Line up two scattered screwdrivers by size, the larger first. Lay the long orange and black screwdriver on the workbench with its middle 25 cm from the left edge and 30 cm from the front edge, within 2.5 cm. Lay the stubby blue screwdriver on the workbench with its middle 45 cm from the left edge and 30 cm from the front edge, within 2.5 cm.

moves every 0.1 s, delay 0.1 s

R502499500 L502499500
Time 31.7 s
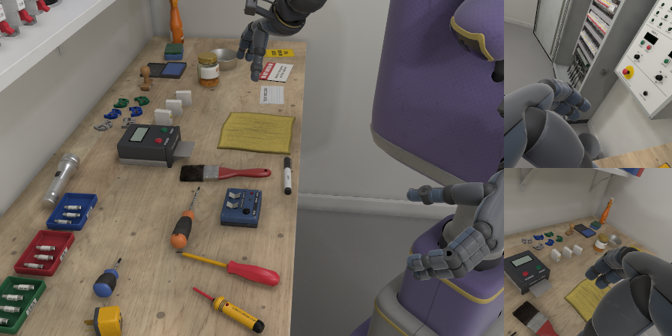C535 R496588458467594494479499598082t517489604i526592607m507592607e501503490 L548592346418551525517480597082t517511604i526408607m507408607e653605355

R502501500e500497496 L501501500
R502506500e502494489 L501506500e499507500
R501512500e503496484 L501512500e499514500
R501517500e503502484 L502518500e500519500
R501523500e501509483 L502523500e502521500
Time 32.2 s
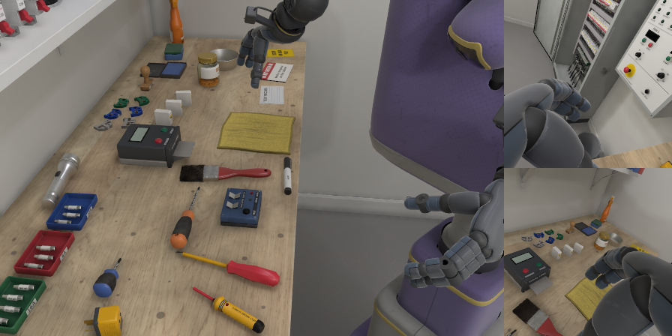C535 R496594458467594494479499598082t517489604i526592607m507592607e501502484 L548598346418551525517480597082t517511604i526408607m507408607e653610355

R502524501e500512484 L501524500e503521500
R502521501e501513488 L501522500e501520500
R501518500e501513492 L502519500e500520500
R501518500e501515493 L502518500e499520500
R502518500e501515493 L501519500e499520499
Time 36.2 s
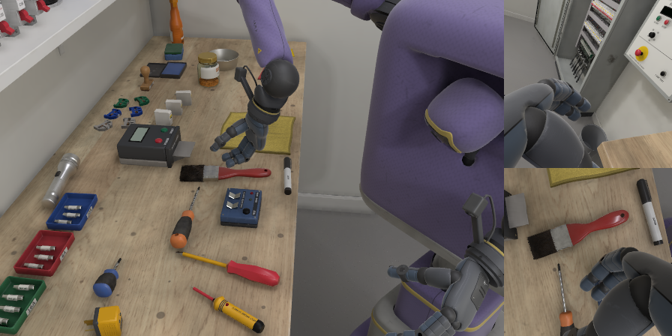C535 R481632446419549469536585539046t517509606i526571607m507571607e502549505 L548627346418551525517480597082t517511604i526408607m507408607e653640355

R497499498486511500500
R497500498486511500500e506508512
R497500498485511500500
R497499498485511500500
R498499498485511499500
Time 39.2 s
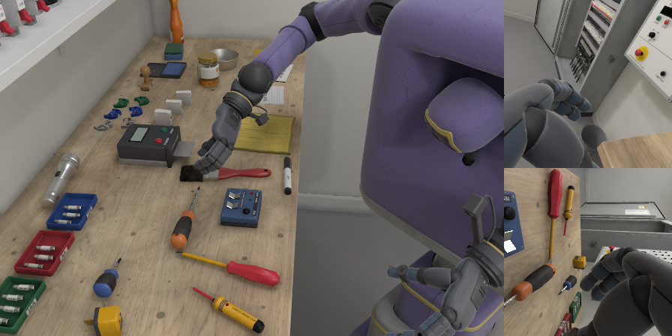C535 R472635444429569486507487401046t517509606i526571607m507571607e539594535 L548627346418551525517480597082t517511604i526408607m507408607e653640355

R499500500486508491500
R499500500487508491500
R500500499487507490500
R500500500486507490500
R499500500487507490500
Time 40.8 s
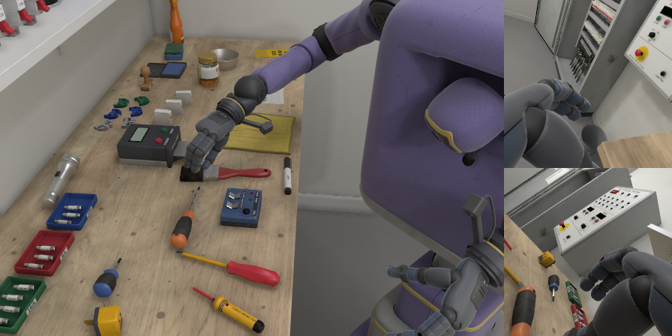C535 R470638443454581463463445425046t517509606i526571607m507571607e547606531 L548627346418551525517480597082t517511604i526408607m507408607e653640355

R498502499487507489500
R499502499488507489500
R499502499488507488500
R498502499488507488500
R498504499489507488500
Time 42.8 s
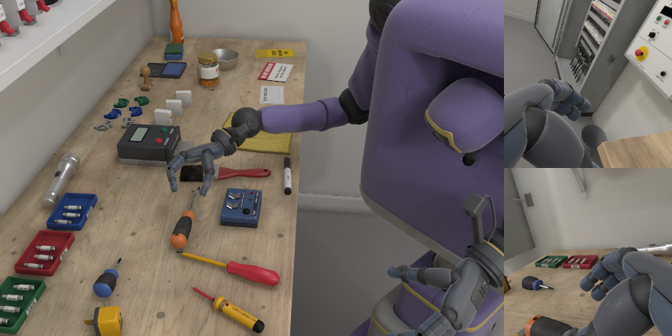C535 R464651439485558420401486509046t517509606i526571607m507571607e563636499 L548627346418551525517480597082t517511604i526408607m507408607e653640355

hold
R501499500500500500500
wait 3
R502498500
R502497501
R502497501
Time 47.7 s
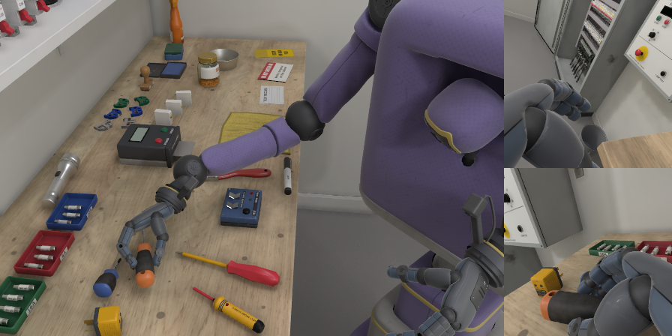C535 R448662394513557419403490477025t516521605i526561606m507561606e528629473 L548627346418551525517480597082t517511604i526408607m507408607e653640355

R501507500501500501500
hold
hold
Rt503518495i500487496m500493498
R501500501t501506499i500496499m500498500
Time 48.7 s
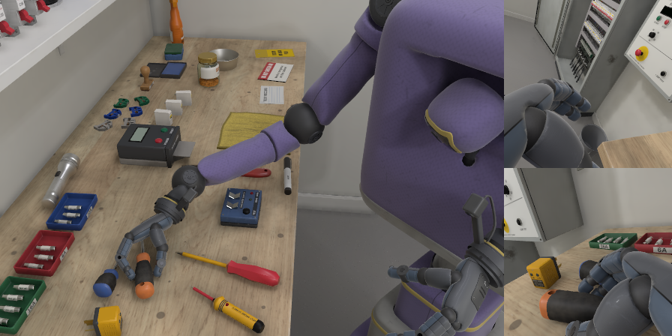C535 R448665394513558420403489477037t517515605i526567606m507567606e527629472 L548627346418551525517480597082t517511604i526408607m507408607e653640355

R499481501499502500500i500504500m500505500
R495476503499506500500t500497500i500502500
R491475504499511500500
R486478506499513500500
R483484507499514500500
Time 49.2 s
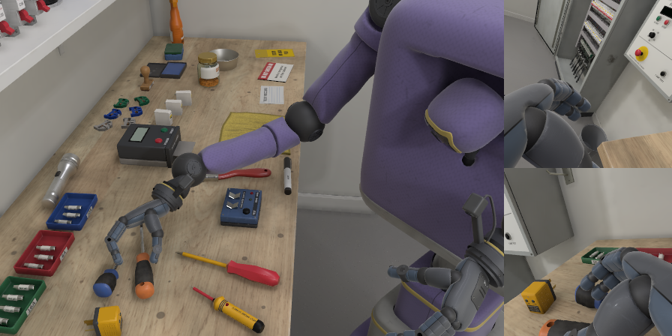C535 R443654395502557418401489491048t516508605i526572606m507572606e529630474 L548627346418551525517481597082t517511604i526408607m507408607e653640355

R482490507499513500500
R483495507500511500500
R484497507500508500500
R487498505500506500500
R493499503500504501500
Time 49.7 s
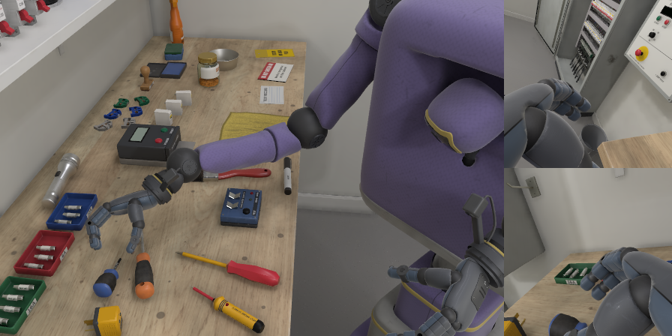C535 R433652399487556418401490509048t516508605i526572606m507572606e529630467 L548627346418551525517480597082t517511604i526408607m507408607e653640355

hold
R501498501500500500500
hold
R501499499t500502500i500499500
R501502491t501506500i500497500m500498500
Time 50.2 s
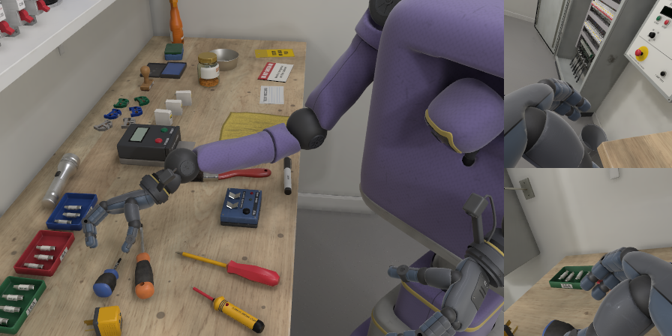C535 R432652399485556419401489511048t516509605i526572606m507572606e529630467 L548627346418551525517480597082t517511604i526408607m507408607e653640355

R500506483t500501500i500499500m500499500
R498510477t500506500i500496500m500498500
R498514474t500499500i500499500m500499500
R499517478
R500518485t500502500i500495500m500495500
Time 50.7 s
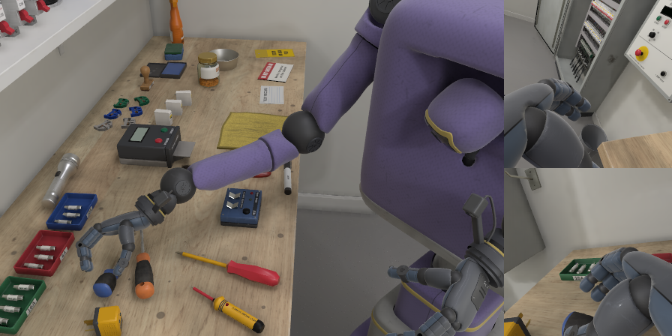C535 R431658388486556418401489510041t517513605i526570607m507570607e526628459 L548627346418551525517480597082t517511604i526408607m507408607e653640355

R501514493t500507500m500498500
R501510499t500503500m500496500
R501505501t500508499i500494499m500497499
R501501501t501515497i500488497m500494499
Rt500499500i500500501m500500501
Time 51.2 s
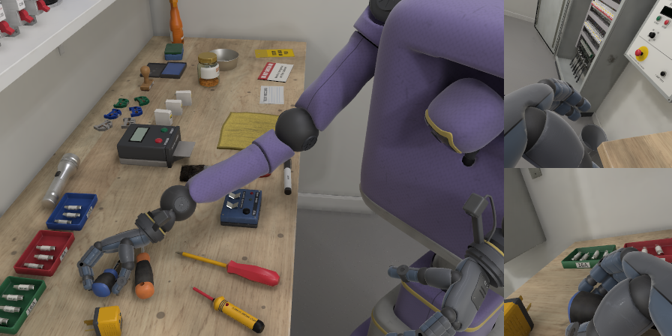C535 R431665385485556418401489510030t517518605i526564606m507564606e522624456 L548627346418551525517480597082t517511604i526408607m507408607e653640355

Ri500501500m500496500
Rm500495500
hold
hold
Rm500495500
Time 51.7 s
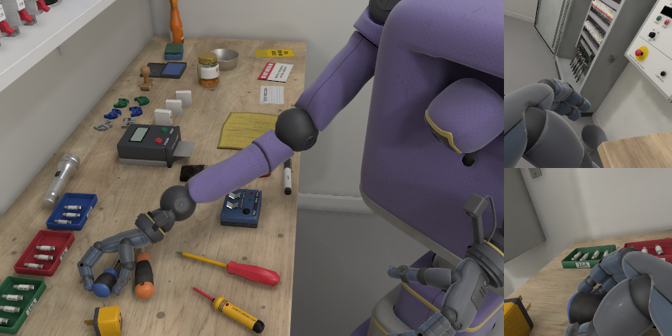C535 R431665385485556419401489510033t517515605i526564607m507564607e522624456 L548627346418551525517480597082t517511604i526408607m507408607e653640355

hold
Rt500505499i500496499m500498499
Rt501515497i500490497m500494498
Rt502524494i500483494m500491497
Rt502525493i500482494m500490497
Rt502525493
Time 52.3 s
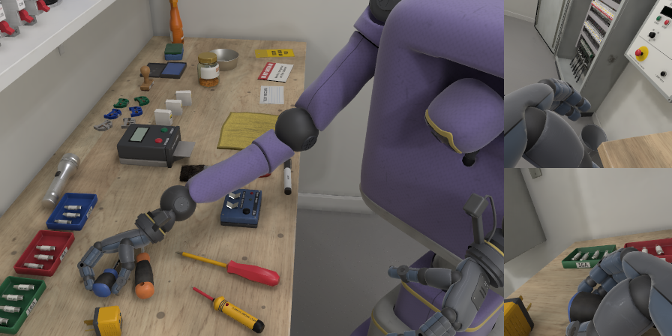C535 R431665385485556419401489510028t517518605i526562606m507562606e522624456 L548627346418551525517480597082t517511604i526408607m507408607e653640355

hold
R501498501
R501493501
R502486502
R502478502
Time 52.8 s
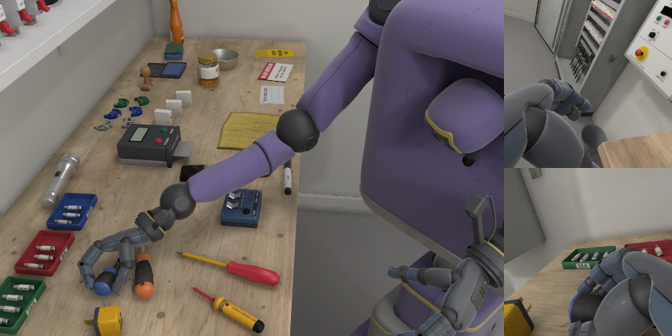C535 R431662386486556419401489510028t515518605i526562606m507562606e524625456 L548627346418551525517480597082t517511604i526408607m507408607e653640355

R503475505
R503476508
R504482508
R503488505t505525493m500491498
hold
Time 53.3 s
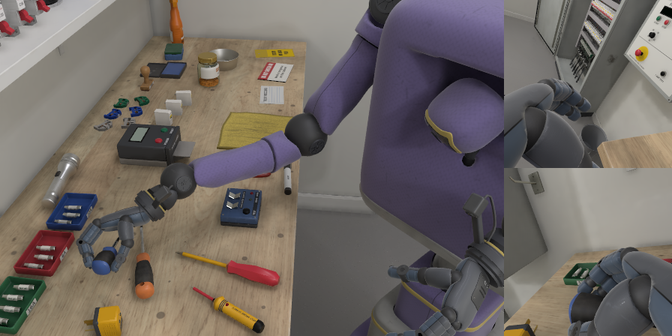C535 R432653389485556419401489510028t515518605i526562606m507562606e528629458 L548627346418551525517480597082t517511604i526408607m507408607e653640355

hold
hold
R505496514
R510495529500501500500t506525492
R514495542
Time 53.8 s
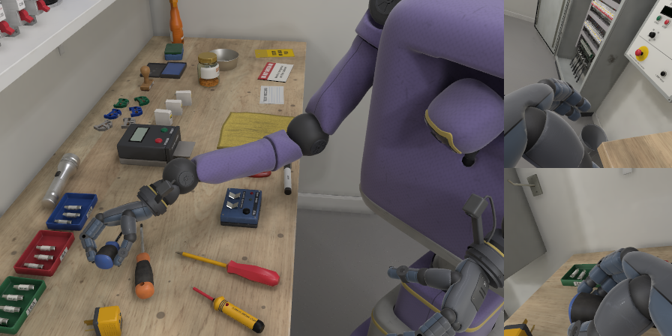C535 R434652395485556419401490511028t516518605i526562606m507562606e530631463 L548627346418551525517480597082t517511604i526408607m507408607e653640355

R516494549
R516495551
R516498550500501500500
R516501551
R517504552
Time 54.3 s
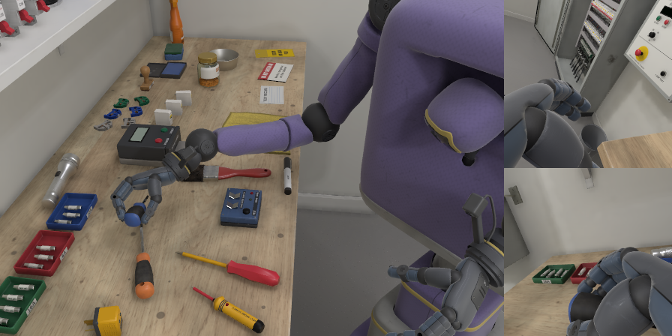C535 R442651423484556419401490513028t516518605i526562606m507562606e540634486 L548627346418551525517480597082t517511604i526408607m507408607e653640355

R516508549
R514513545
R511517535500501500500
R508520525e507494516
R505519514e502497507
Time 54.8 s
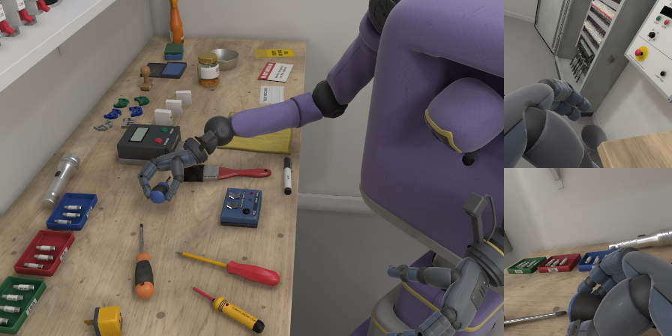C535 R447660445483556419401490514028t516518605i526562606m507562606e547630505 L548627346418551525517481597082t517511604i526408607m507408607e653640355

R503515506e499499502
R502507502e499500500
hold
hold
R501499500t504519495i500487496m500493498
R501500500t501507499i500496499m500498499
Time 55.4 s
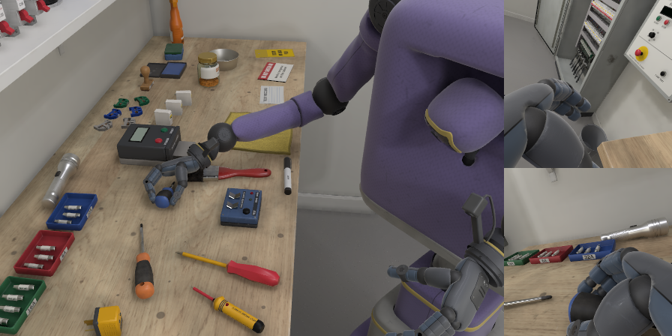C535 R448664447483556419401490514028t516518605i526562606m507562606e547629505 L548627346418551525517481597082t517511604i526408607m507408607e653640355

Rt500499500i500501500m500501500
Rt500497500i500503500m500503500
Rt500496500i500505500m500505500
R502497500t500492500i500508500m500506500
R502490500t500494500i500506500
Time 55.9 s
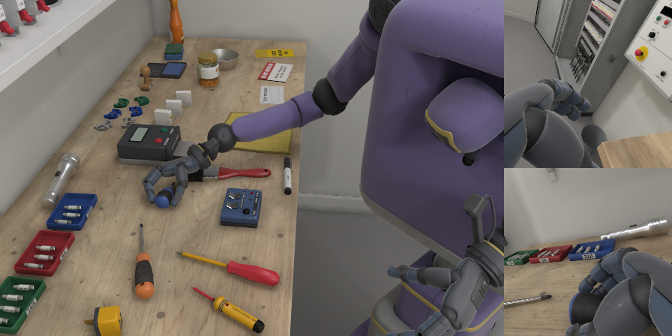C535 R448664447483556419401490514039t516513605i526568606m507568606e547629505 L548627346418551525517480597082t517511604i526408607m507408607e653640355

R501480501t501495500i500505500m500504500
R502471503t501490500i500510500m500510500
R503465505
R503460508t500494500
R503459511
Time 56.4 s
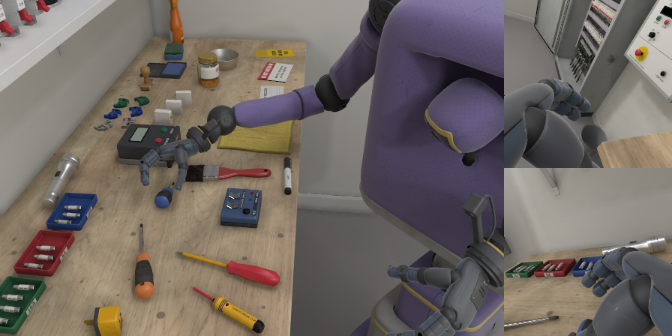C535 R448649449483556419402490514062t517501606i526579606m507579606e548628509 L548627346418551525517480597082t517511604i526408607m507408607e653640355

R503465512
R503471511
R503478509
R503484507
R502490504
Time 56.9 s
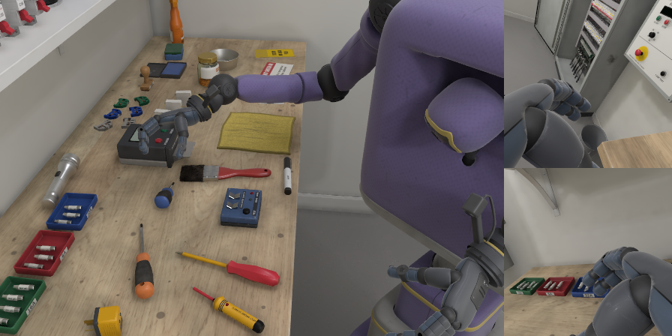C535 R449635455483557419402490514063t517501606i526579606m507579606e549624515 L548627346418551525517480597082t517511604i526408607m507408607e653640355

hold
hold
hold
hold
hold
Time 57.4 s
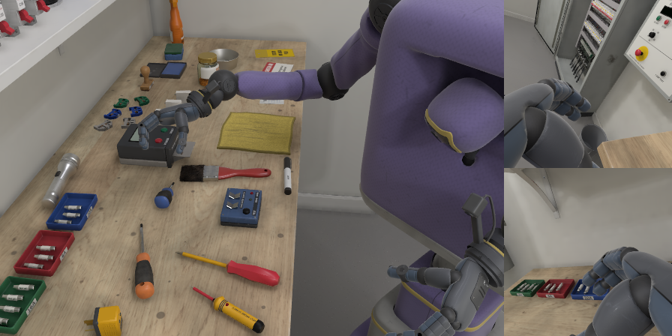C535 R449634455483556419402490514063t517501606i526579606m507579606e549624515 L548627346418551525517480597082t517511604i526408607m507408607e653640355

hold
hold
hold
hold
hold
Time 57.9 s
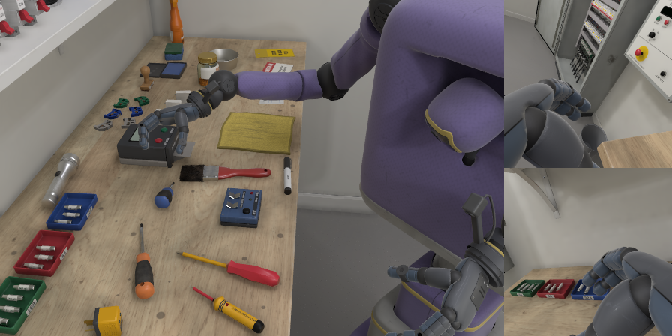C535 R449634455483556419402490514063t517501606i526579606m507579606e549624515 L548627346418551525517481597082t517511604i526408607m507408607e653640355

done
